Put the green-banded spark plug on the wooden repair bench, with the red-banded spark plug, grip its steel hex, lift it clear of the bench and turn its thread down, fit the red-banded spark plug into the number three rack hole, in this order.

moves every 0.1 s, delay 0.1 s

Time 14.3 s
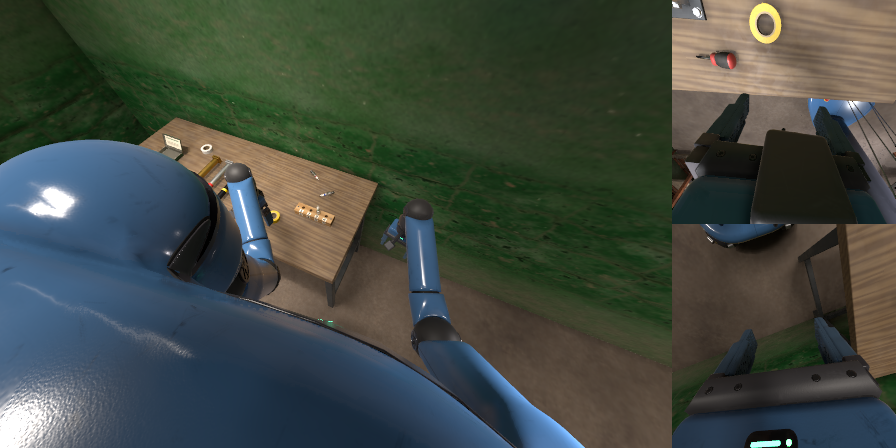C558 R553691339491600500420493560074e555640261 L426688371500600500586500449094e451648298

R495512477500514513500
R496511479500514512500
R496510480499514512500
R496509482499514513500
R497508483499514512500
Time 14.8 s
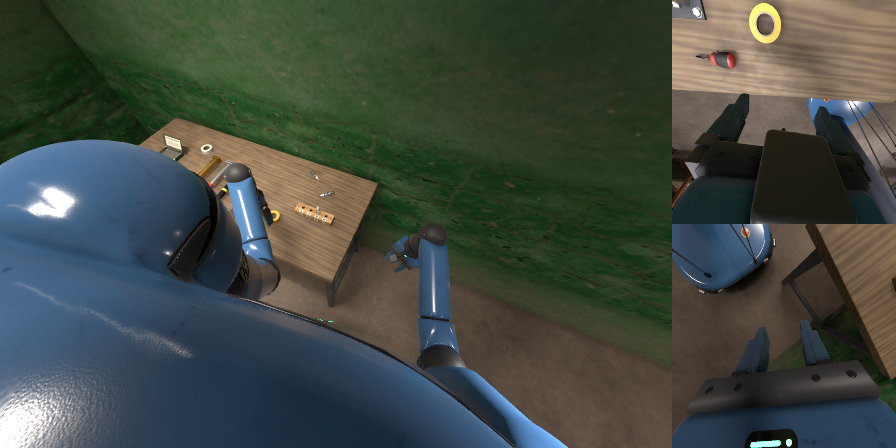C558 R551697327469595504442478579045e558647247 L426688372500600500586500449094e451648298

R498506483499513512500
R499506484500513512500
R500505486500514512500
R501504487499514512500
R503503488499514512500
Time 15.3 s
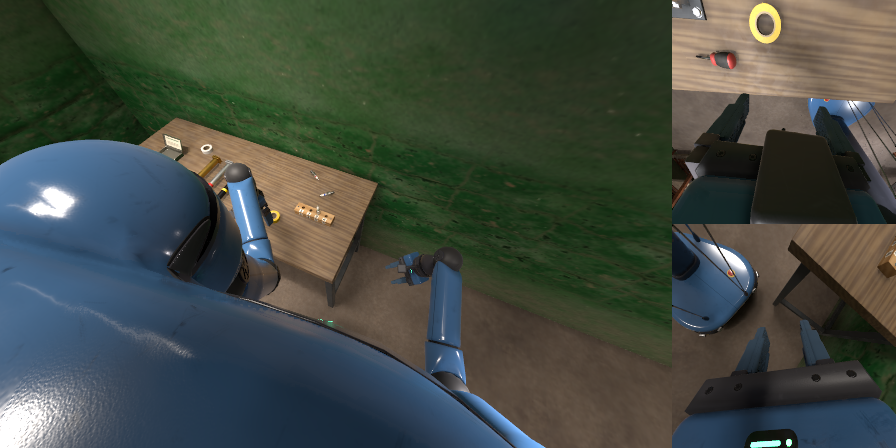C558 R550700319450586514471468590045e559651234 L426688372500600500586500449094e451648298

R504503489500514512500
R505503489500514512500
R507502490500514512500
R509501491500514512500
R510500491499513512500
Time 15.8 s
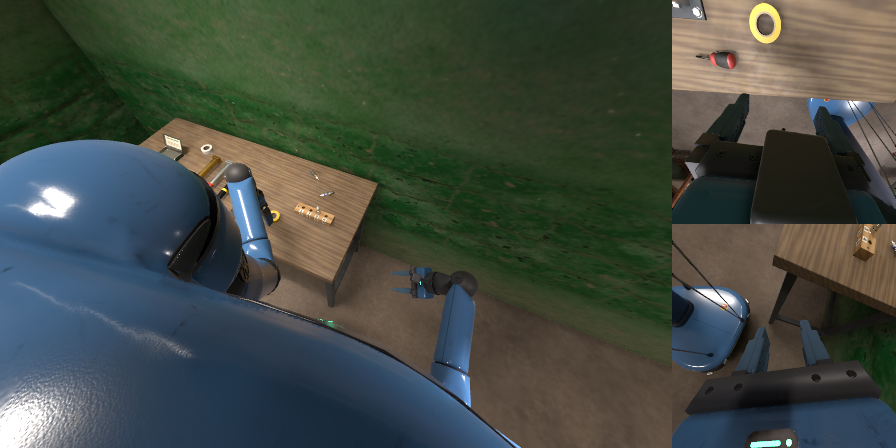C558 R553702313437573529504466594045e558652224 L426688372500600500586500449094e451648298

R511500491499513512500
R513500492500514512500
R515501492500514512500
R517500493499514512500
R518500493499514512500
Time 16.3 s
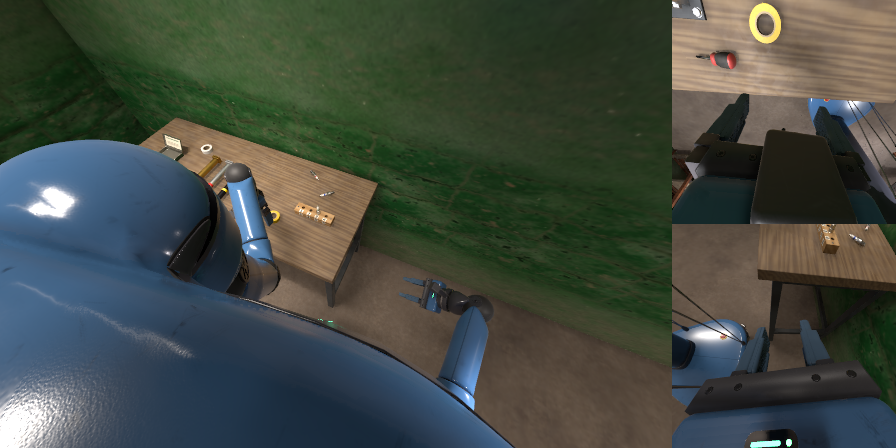C558 R560702309432558545535472589045e556653218 L426688372500600500586500449094e451648298

R519500492499514512500
R522500492500514512500
R524500493500514512500
R525501493499514512500
R526501492499513512500
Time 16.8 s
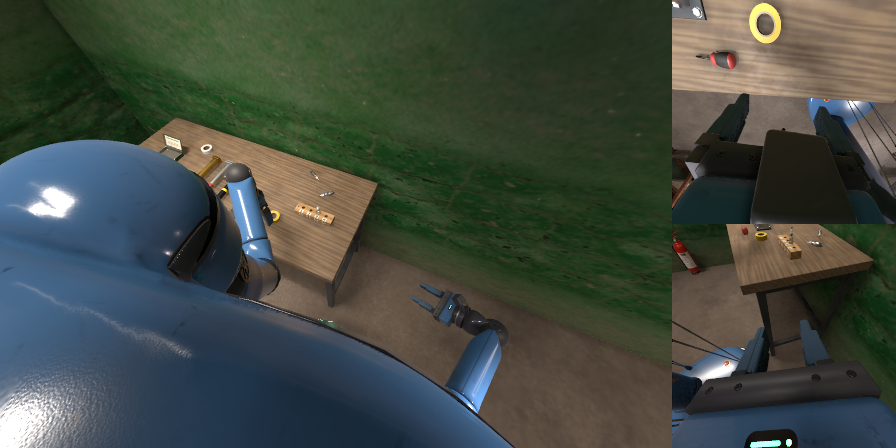C558 R572702305435542563563485576045e555653215 L426688372500600500586500449094e451648298

R526501492500512511500
R524501493500512509500
R519501494499509507500
R513501496499506506500
R508501498500504503500
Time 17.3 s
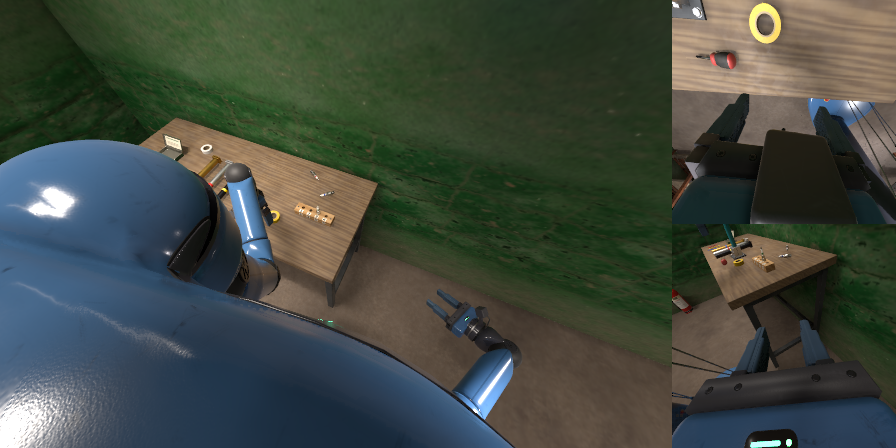C558 R585703301442532575579499562045e557653216 L426688372500600500586500449094e451648298

hold
R500500500500500500500
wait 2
B501499502
B502497507
B505494513
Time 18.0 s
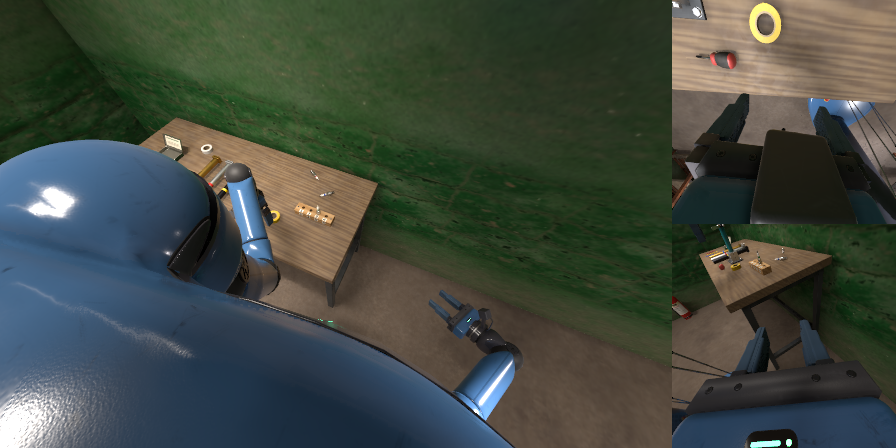C558 R586703301443531576580500560045e558653217 L426688372500600500586500449094e451648298

B507491520
B510488526
B512485533
B515482539
B516479545
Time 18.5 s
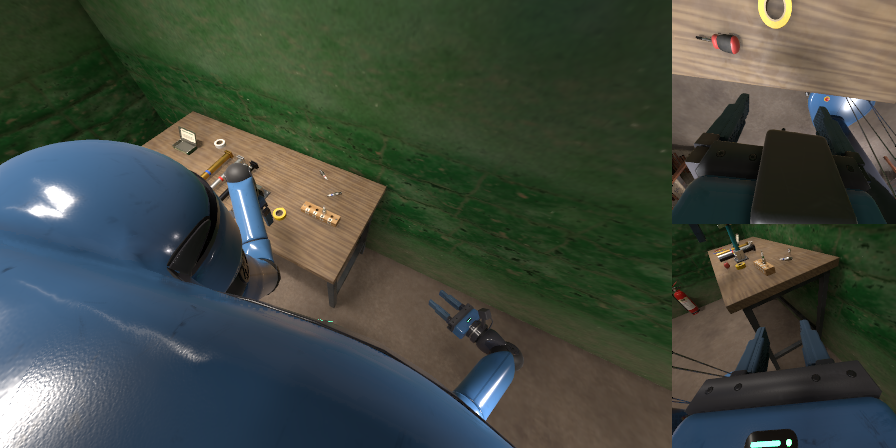C558 R586703301443531576580500560045e558653217 L426688372500600500586500449094e452648298

B519477550
B521475556
B523473561
B524472565
B526470569
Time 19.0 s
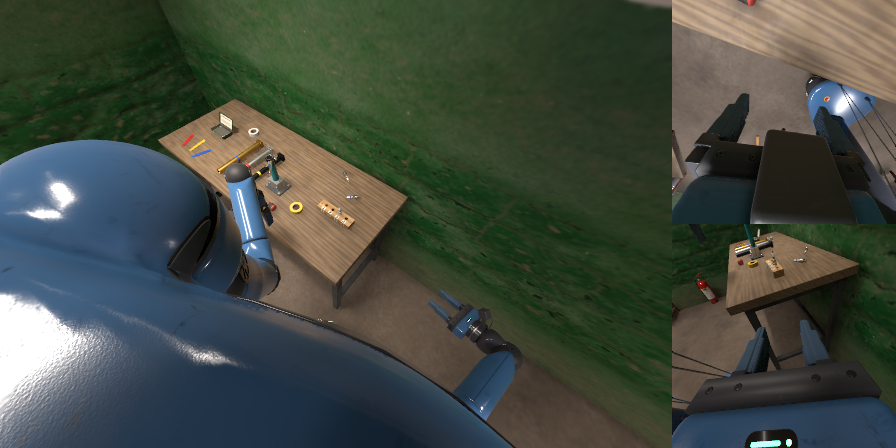C558 R586703301443531576580500560045e558653217 L426688372500600500586500449094e451648298

B528468573
B529467576
B530466578
B531465581
B532464583
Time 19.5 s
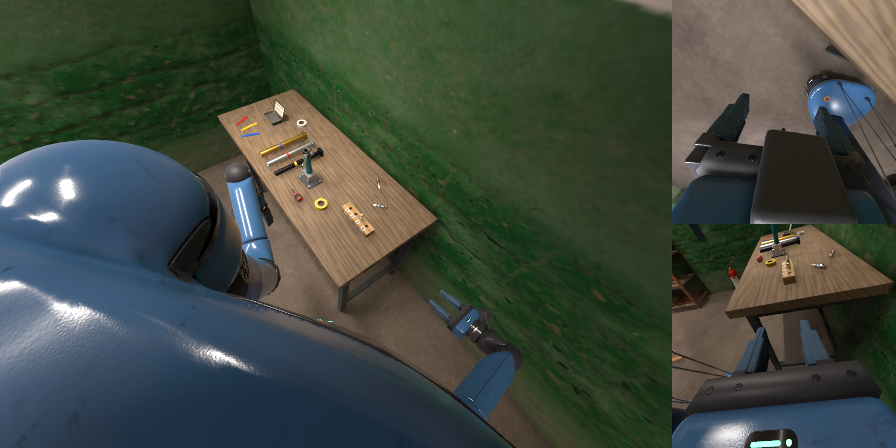C558 R586703301443531576580500560045e558653217 L426688372500600500586500449094e451648298

B532463583
B532463583
B532464583
B532464583
B532464582
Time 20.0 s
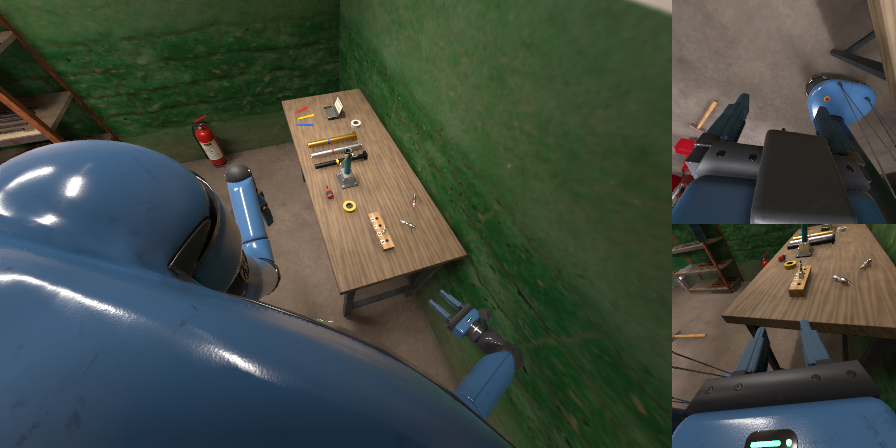C558 R586703301443531576580500560045e557653217 L426688372500600500586500449094e451648298

B531465580
B530466578
B529467576
B528469572
B526470568
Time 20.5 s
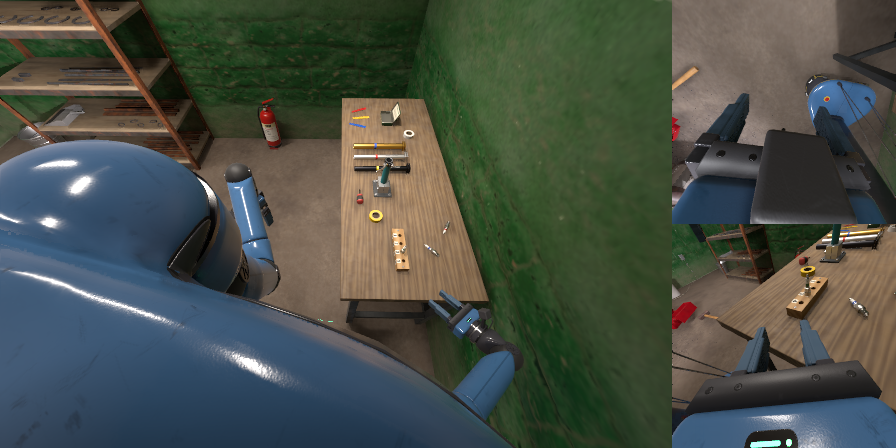C558 R586703301443531576580500560045e557653217 L426688372500600500586500449094e451648298

B524472564
B522474560
B520476555
B518477550
B516480544
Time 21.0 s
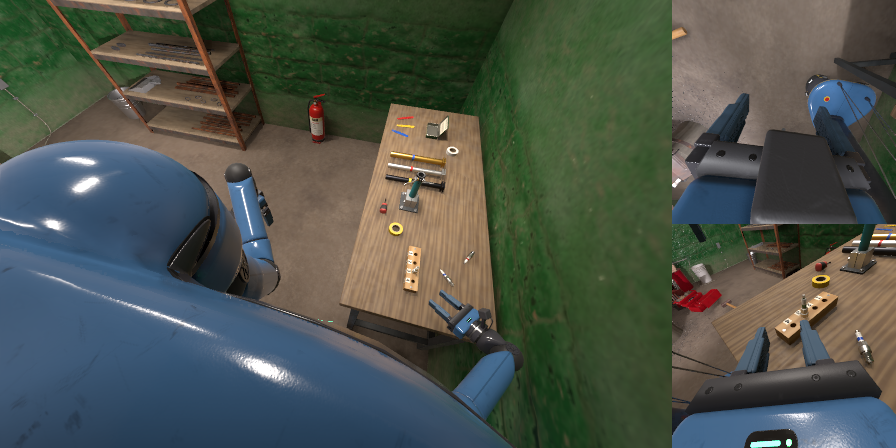C558 R586703301443531576580500560045e557653217 L426688371500600500586500449094e451648298

B514483538
B512486531
L499500500 B509488525
B506491519
B504495512
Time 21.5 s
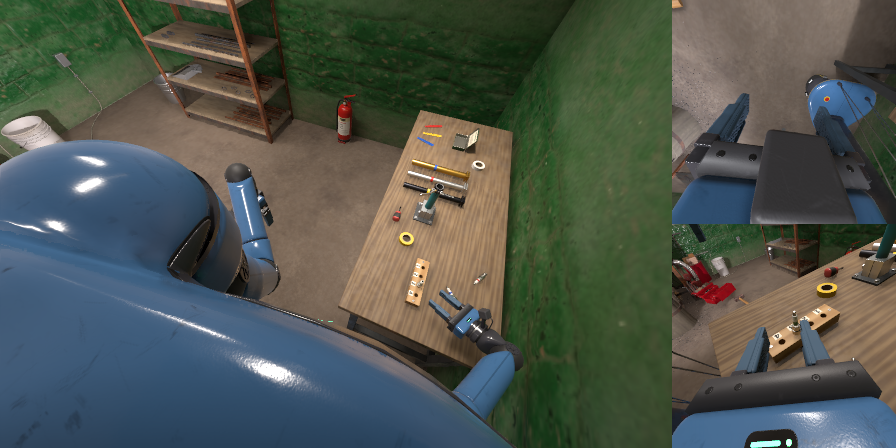C558 R586703300443531576580500560045e557653216 L426688371500600500586500449094e451648298

B502498505
hold
hold
hold
hold
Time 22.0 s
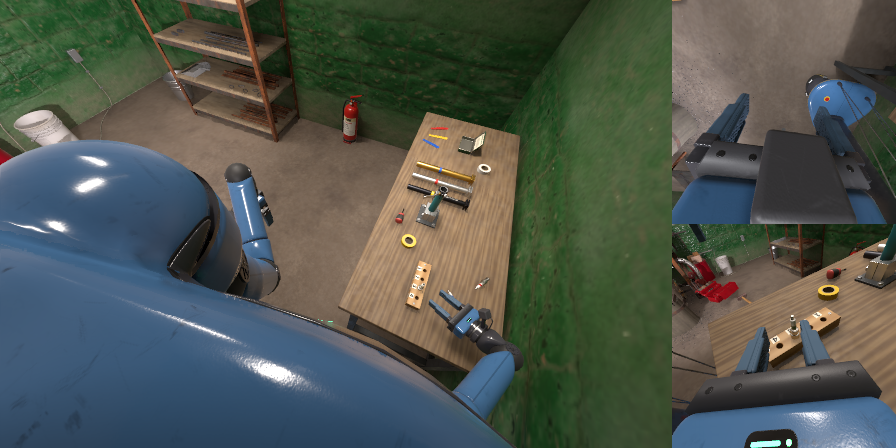C558 R586703301443531576580500560045e558653217 L426688371500600500586500449094e451648298

hold
hold
hold
hold
hold
R499508506502500502500
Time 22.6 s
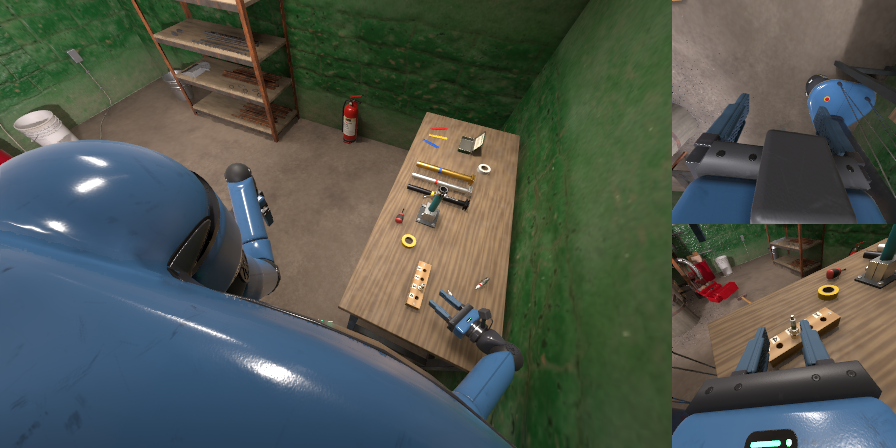C558 R586703301443531576580500560045e558653217 L426688371500600500586500449094e451648298

R497516513505499504500
R496521518507498505500
R495522519507498505500
R493517518504499503500
R491511516502500501500
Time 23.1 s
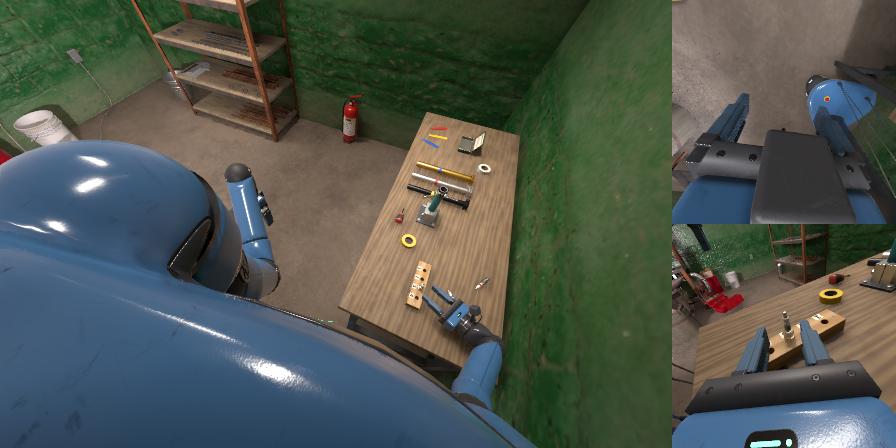C558 R584712309439518577579500562045e568651225 L426688371500600500586500449094e451648298

R490506513
R492503511
R495501506
hold
hold
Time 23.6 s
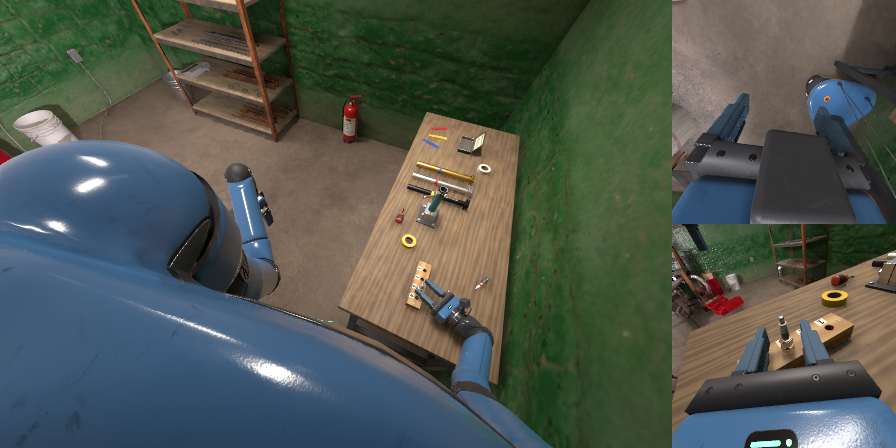C558 R580715315439517578579500562045e572650230 L426688371500600500586500449094e451648298

R500501500500500500460
R500500500500500500460
R500499500500500500460
R500500499500500500460
hold
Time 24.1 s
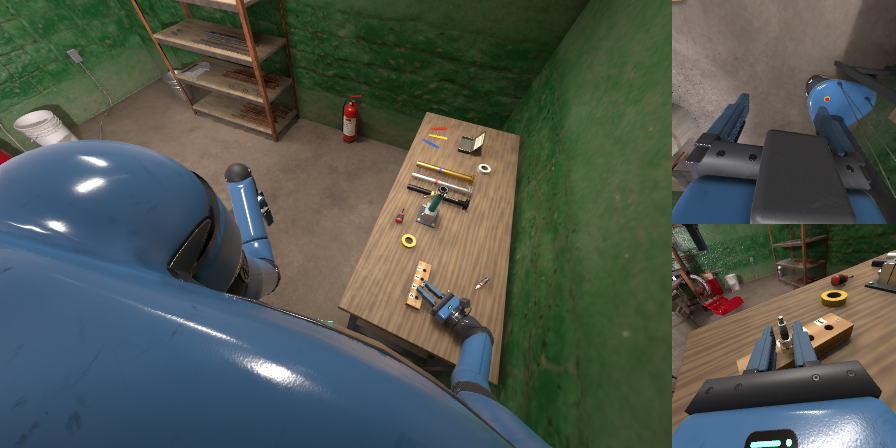C558 R580715315439517578579500562019e572650230 L426688371500600500586500449094e451648298

hold
R500500500
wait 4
R500490500
R500479500
R502474500498499498500
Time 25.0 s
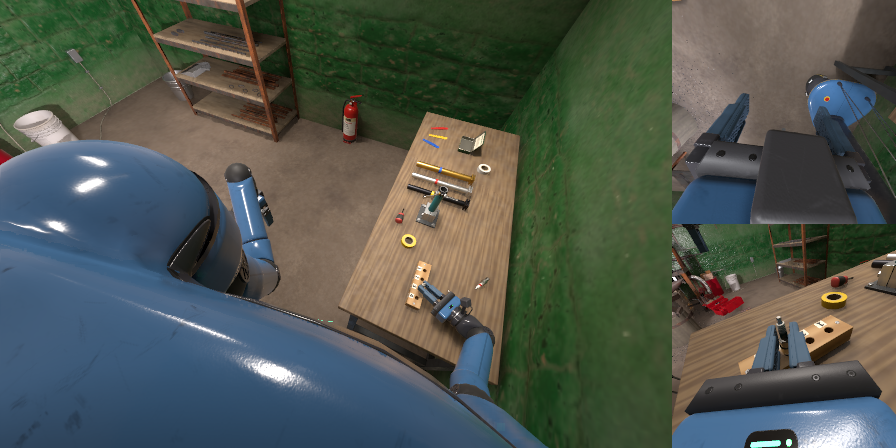C558 R580712314439518577579500562017e570650229 L426688371500600500586500449094e451648298

R504475502496497497500
R507482504493493494500
R510489506491491491500
R513494506489491490500
R513496506488491489500
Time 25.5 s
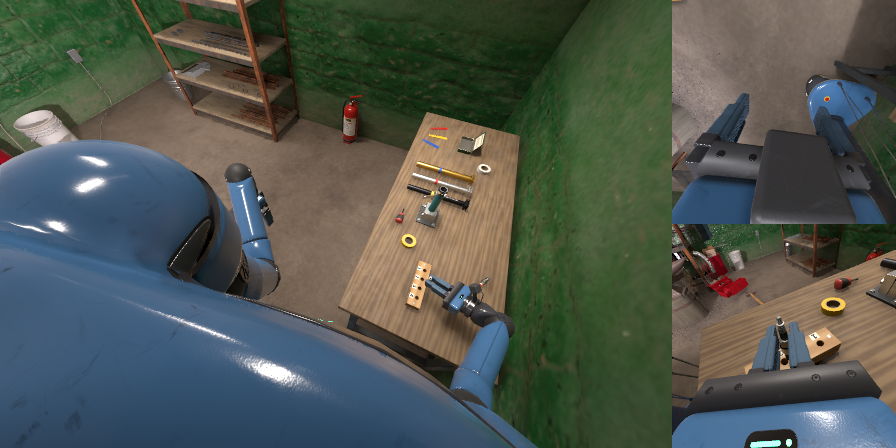C558 R584702316435534568572499570017e567651226 L426688372500600500586500449094e451648298

R512497505489490488500
R511498505490490488500
R512499505490490488500
R512499505491490487500
R512501505491490487500
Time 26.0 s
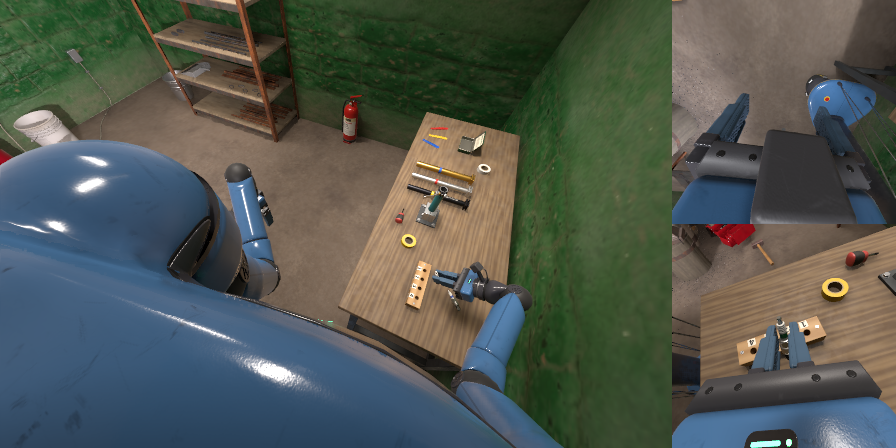C558 R591701319435561546558500582017e574648235 L426688372500600500586500449094e451648298

R512502505491490487500
R513502505492491486500
R512503505493491486500
R512504504493490486500
R513504504494490485500
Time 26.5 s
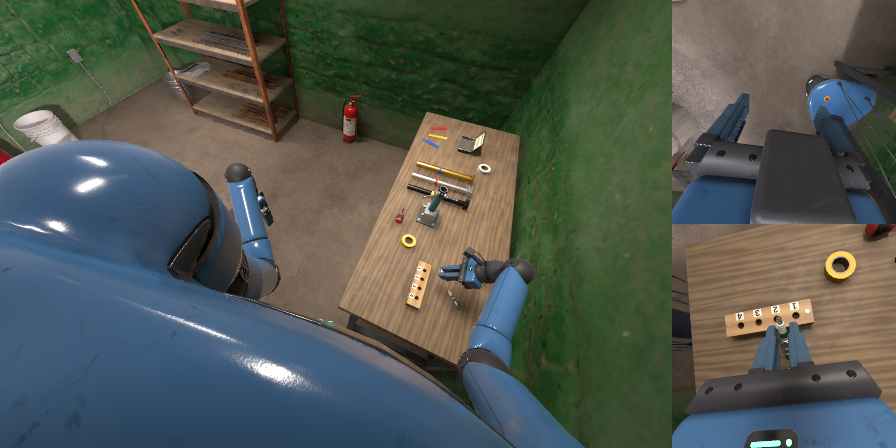C558 R597703322447581524542500591017e579644245 L426688371500600500586500449094e451648298

R513505504495490485500
R513507504495491485500
R513507505495491484500
R512508504496490484500
R513508504497490484500
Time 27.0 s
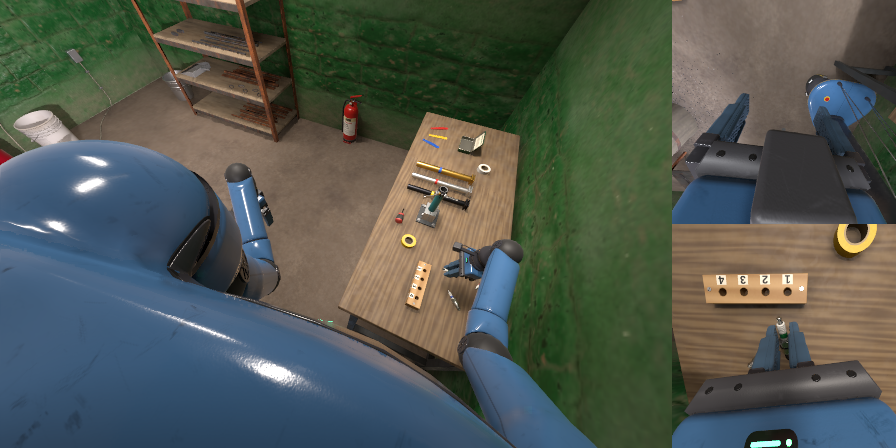C558 R604707325470595508524500597017e579640253 L426688371500600500586500449094e451648298

R513510504497491485500
R513511505497491484500
R513511505498490484500
R514511504499490484500
R514513503500491484500
